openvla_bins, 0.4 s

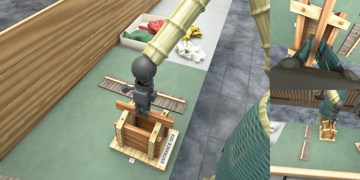R 34 90 854, 1 71 71, 43 -64 63, 15. Base. Camera 880, -1 -71 -70

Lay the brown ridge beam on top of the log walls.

128 132 131 128 128 128 72 128 128 128
